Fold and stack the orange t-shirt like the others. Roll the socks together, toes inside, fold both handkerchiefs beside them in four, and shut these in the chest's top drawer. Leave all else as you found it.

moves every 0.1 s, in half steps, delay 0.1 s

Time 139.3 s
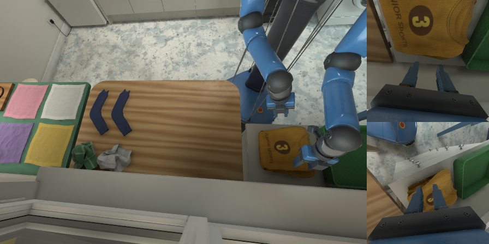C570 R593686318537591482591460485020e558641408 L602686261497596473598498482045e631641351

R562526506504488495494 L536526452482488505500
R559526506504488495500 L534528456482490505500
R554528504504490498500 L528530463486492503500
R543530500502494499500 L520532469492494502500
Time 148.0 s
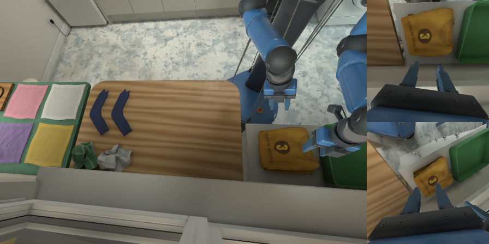C570 R579660317531591474589462476039e556624410 L598658273499599487596498472045e630623351

B500500502
B498493508
B495481519
B492468530
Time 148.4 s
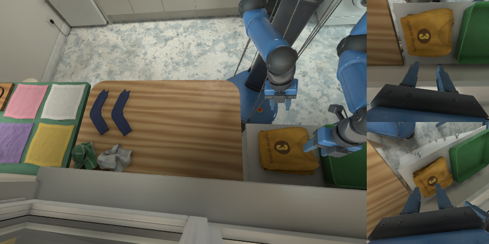C570 R580660317531591474590463477039e555624410 L600659274499599487596498474045e630623352

B491459537
B490456540
B491458540
B492464535
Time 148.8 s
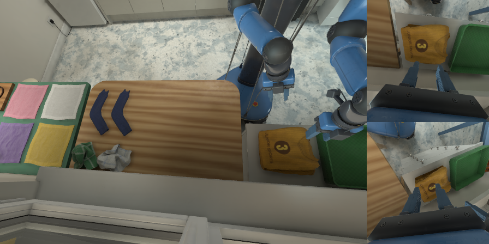C570 R579660329534591478592462488039e546623417 L604658288500599486599498485045e627623367

B494474525
R507504492 B497488513
B500495508
B501488515
